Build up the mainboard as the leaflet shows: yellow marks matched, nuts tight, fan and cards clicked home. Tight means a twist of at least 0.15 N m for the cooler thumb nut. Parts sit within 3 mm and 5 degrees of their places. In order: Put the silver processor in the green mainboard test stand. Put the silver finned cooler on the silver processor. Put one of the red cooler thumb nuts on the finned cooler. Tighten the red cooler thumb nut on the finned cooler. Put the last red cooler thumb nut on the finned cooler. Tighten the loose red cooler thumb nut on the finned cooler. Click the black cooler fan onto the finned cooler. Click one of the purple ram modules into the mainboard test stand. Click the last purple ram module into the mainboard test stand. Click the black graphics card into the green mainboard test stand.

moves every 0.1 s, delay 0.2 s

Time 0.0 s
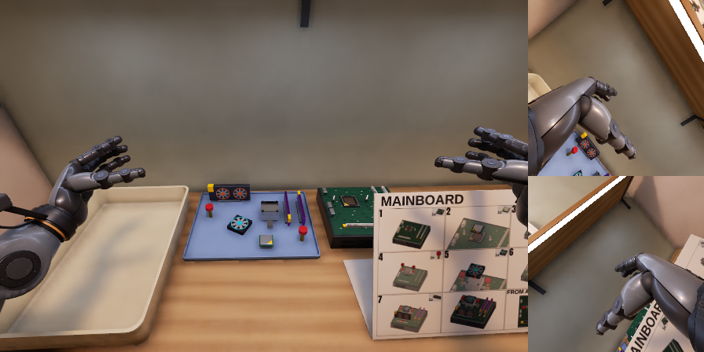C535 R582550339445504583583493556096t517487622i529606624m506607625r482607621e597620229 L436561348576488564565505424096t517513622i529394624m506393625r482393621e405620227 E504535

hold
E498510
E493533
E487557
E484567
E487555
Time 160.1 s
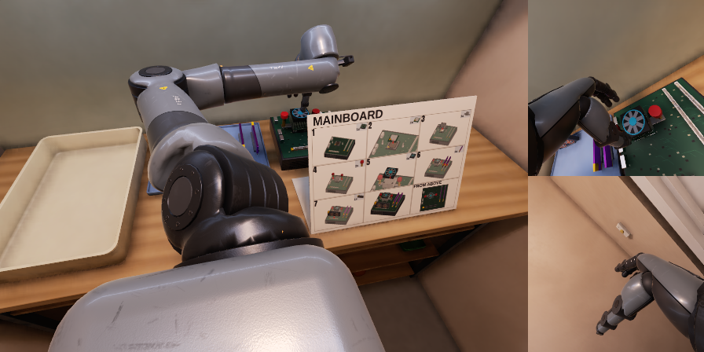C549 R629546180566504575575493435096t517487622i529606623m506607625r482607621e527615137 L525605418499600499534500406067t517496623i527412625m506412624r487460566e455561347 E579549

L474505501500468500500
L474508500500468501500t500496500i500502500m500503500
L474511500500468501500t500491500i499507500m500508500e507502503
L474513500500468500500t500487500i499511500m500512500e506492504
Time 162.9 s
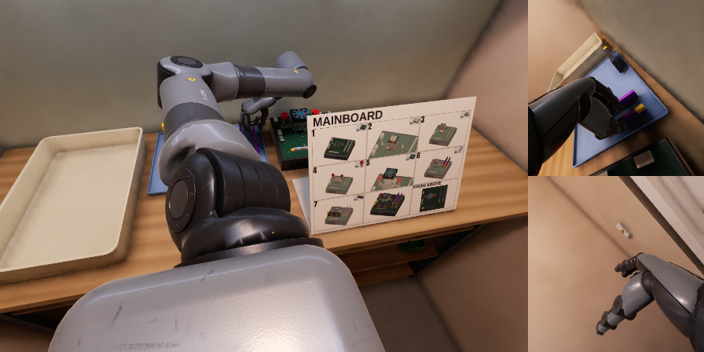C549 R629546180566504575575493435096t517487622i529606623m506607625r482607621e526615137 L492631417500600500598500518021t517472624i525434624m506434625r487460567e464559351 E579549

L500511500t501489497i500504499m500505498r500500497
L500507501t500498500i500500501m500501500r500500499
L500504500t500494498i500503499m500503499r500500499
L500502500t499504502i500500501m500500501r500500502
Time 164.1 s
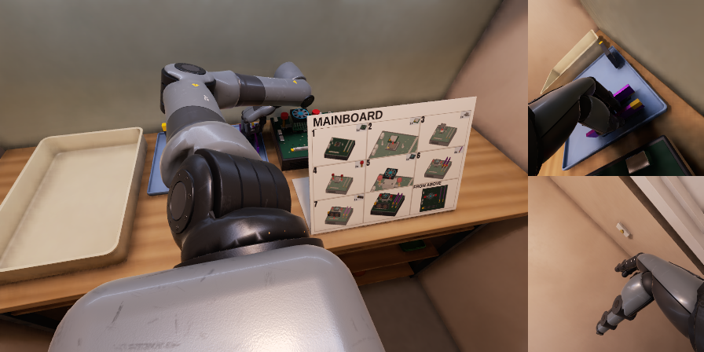C549 R629546180566504575575493435096t517487622i529606623m506607625r482607621e526615137 L491637417500600501598500518004t517464624i524444625m506443625r487460567e465562351 E579549

L501498500t505466482i498519491m500517490r500500497
L501491500m500518490r500500497
L501483500500501500500r500500497
L501473500500503500500r500500497
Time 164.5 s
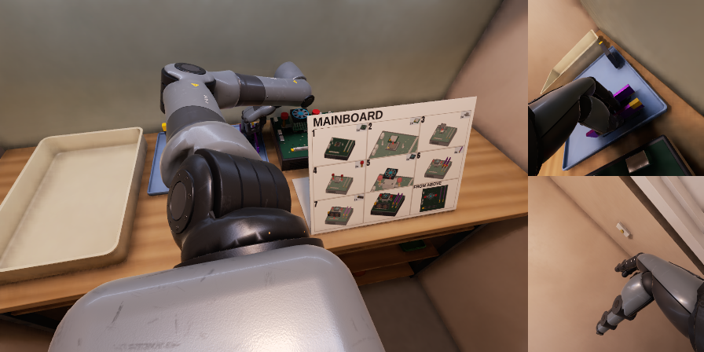C549 R629546180566504575575493435096t517487622i529606623m506607625r482607621e526615137 L491637417500600500598500518001t516461623i524444625m506444624r487460564e465562351 E579549

L503465500500506500500i498519491r500500497
L508459501500513500500
L513457501500520500500r500499497
L517460502500526501500
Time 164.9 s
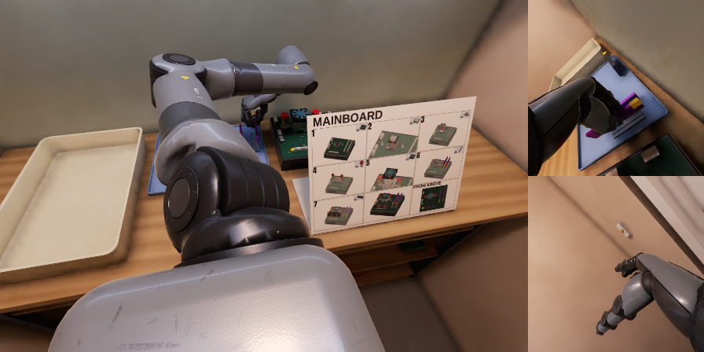C549 R629546180566504575575493435096t517487622i529606623m506607625r482607621e526615137 L493624417501600501599499510000t516461623i524444625m506444624r487460560e462558351 E579549

L520466502499529501500
L521473502499531500500r500499499
L521479502500531500500e491503496
L520483502500531500500e491508495
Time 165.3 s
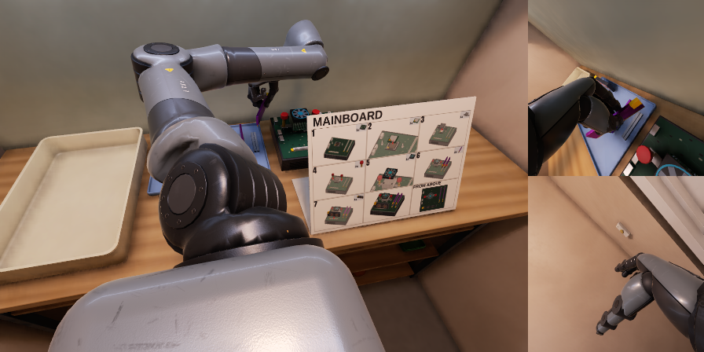C549 R629546180566504575575493435096t517487622i529606624m506607625r482607621e526615137 L501607418500600500595500470000t516461623i524444625m506444624r487459557e458553349 E579549

L520485502500531500500e491511495
Re501501499 L521487501500531500500e492517494
L521490501500531500500e494518495
L521491501500531499500e495517495
